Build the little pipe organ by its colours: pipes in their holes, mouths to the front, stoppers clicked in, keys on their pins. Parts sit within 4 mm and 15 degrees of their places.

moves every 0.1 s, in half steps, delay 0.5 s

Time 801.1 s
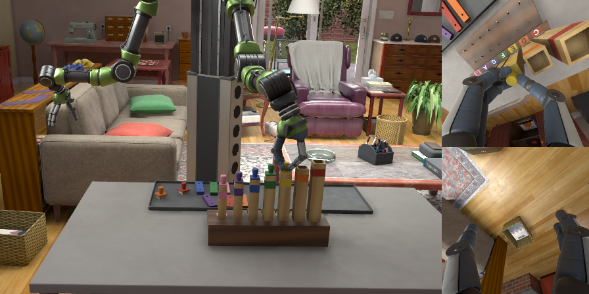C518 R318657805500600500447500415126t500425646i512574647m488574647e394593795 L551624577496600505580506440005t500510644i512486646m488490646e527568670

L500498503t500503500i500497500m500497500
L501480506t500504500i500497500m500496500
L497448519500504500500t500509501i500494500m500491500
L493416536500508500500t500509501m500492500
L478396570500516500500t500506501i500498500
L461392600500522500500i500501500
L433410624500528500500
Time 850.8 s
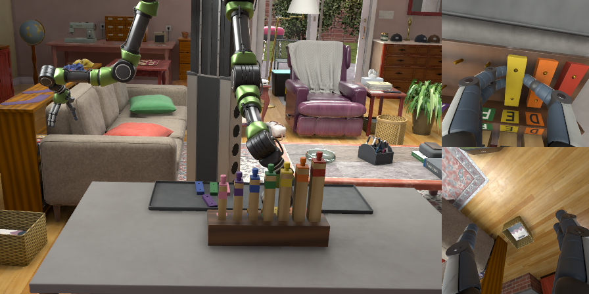C518 R318657805500600500447500415126t500425646i512574647m488574647e395593795 L550674606497600499600503506022t500519644i512480646m488479646e525579682

L499498502t500502500i500498500m500498500
L499494502t500503500i500497500m500497500
L499486502i500498500
L498476506m500499500
L490462518
L476452538
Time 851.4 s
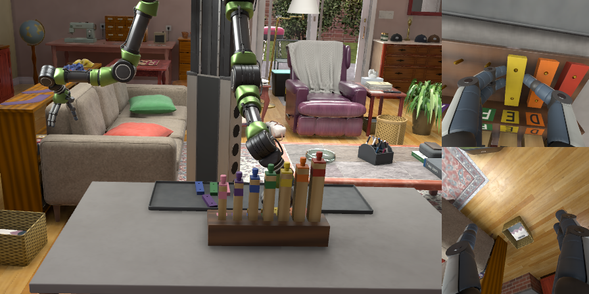C518 R318657805500600500447500415126t500425646i512574647m488574647e395593795 L550674606497600499600503506024t500520645i512479647m488478646e525579682

L454454571t500501500i500499500
L431462598501502498500t500502500
L413474620
L402484629
L398492631501502498500
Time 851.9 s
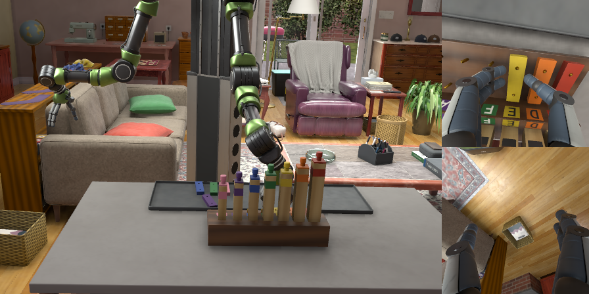C518 R318657805500600500447500415126t500425646i512574647m488574647e395593795 L549671607497600499600503506030t500523645i512477647m488476646e524581685

L397498633
L395502631501502498500
L397504630
L397508630501502498500
L398512628
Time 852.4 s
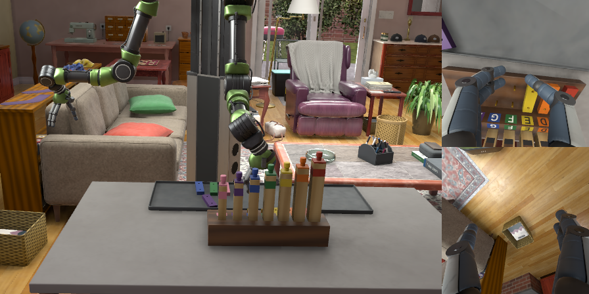C518 R318657805500600500447500415126t500425646i512574647m488574647e395593795 L535665626498600499600502505032t500525645i512476647m488476646e518593708

L398520628
L403526622500502500500
L421530601
L441530576502502501500
L466522544
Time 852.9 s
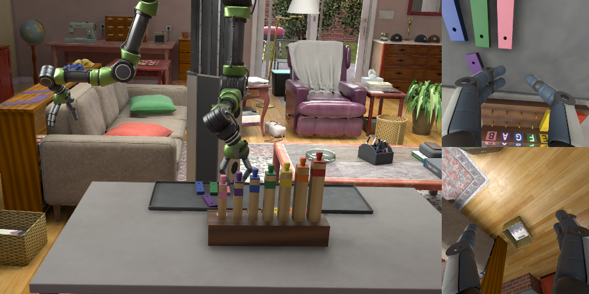C518 R318657805500600500447500415126t500425646i512574647m488574647e394593795 L515665651500600500600500504032t500525645i512476647m488476646e516597732

L482514524
hold
hold
hold
hold
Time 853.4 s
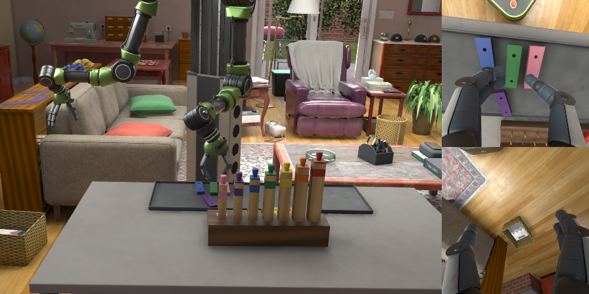C518 R318657805500600500447500415126t500425646i512574647m488574647e394593795 L500669669501600499600499503032t500525645i512476647m488476646e521597744

L501516498500502500500t500503501i500498500m500498500
L503530497
L503538497m500498500
L506536499
L513526500
L520516501
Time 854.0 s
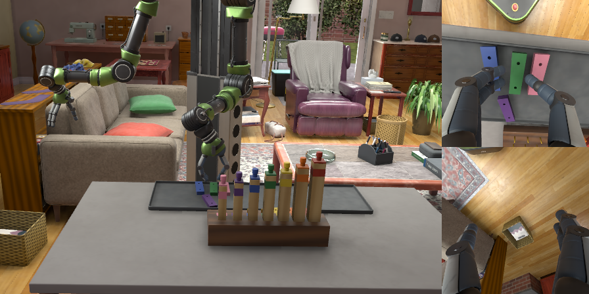C518 R318657805500600500447500415126t500425646i512574647m488574647e394593795 L497671672500600500600500502032t500525645i512476647m488476646e522597745

L518506500
hold
L502500501
L494500501
L492502501
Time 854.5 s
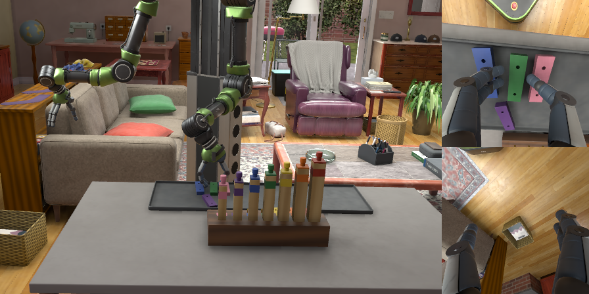C518 R318657805500600500447500415126t500425646i512574647m488574647e394593795 L498677672501600500600499501037t500528646i512474647m488474646e521597744

L496506502
L502510501
L507512501
hold
hold
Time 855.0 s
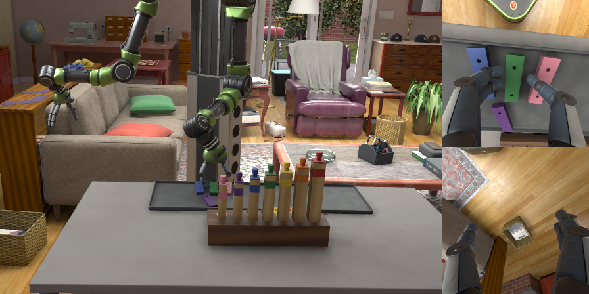C518 R318657805500600500447500415126t500425646i512574647m488574647e394593795 L499678672500600500600500501037t500528646i512474647m488474646e521597744

hold
hold
hold
hold
hold
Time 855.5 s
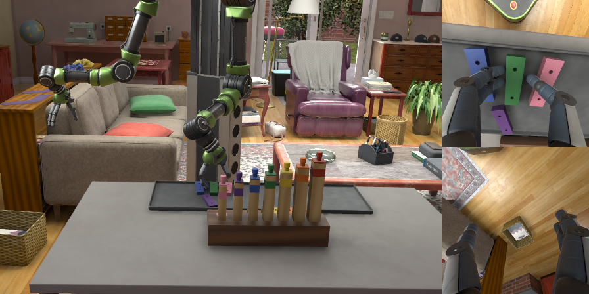C518 R318657805500600500447500415126t500425646i512574647m488574647e394593795 L499680672500600500600500502037t500528646i512474647m488474646e521597743

L504500501
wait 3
Lt500500499
hold
hold
Lt500496500i500505500m500505500
L502502501
Lt500496500i500505500m500505500
Lt500496500i500505500m500505500
L503502500t500496500
L503500500t500497499i500503499m500503499
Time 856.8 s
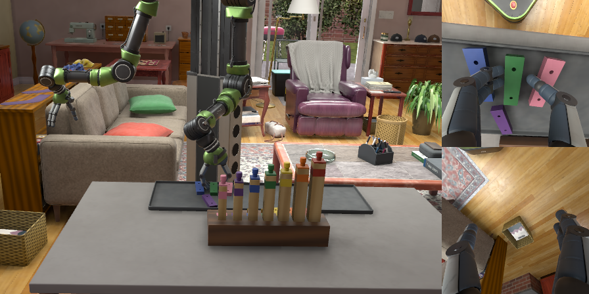C518 R318657805500600500447500415126t500425646i512574647m488574647e394593795 L499680672500600500600500501037t500528645i512474647m488474646e521597744

L503490500t500490496i500508497m500508497
L504476498t500484493i500513495m500513495
L514450483t500483493i500513495m500514495
L526432462i500514495m500515495
L548432428
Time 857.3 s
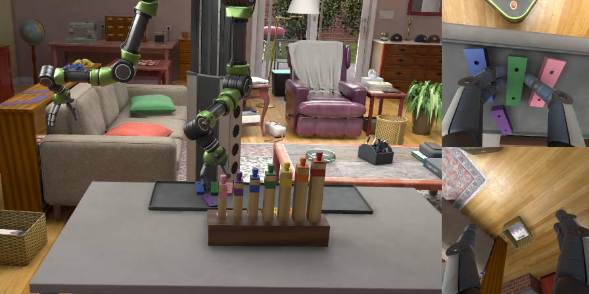C518 R318657805500600500447500415126t500425646i512574647m488574647e394593795 L499680672500600500600500501026t500522645i512479647m488480647e521597744

L566442396
L582456371
L592468358498500499500
L596478354498498499500
L599484351
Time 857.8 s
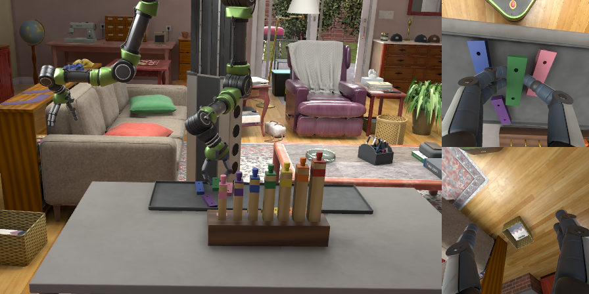C518 R318657805500600500447500415126t500425646i512574647m488574647e394593795 L501673669500600500600500501022t500520644i512480646m488480646e521597744

L597488349
L596492348
L593500348
L586508353
L571512377
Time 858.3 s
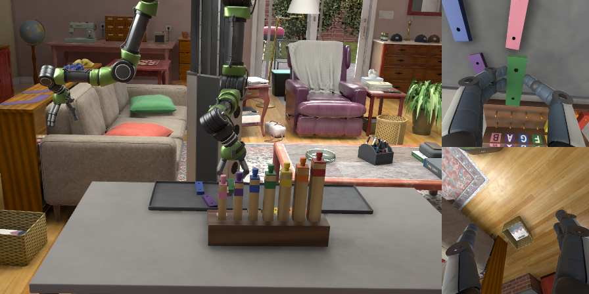C518 R318657805500600500447500415126t500425646i512574647m488574647e394593795 L514666647500600500600500502022t500520644i512480646m488481646e516597730

L553514406497498500500
L532510443
hold
L506500490498500499500
hold
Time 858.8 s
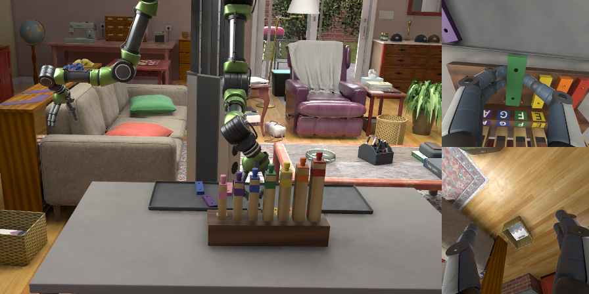C518 R318657805500600500447500415126t500425646i512574647m488574647e394593795 L533666615500600500600500502022t500520644i512480646m488481646e517590702

hold
hold
L500506503499500502500
L501512506497500503500
L501518506
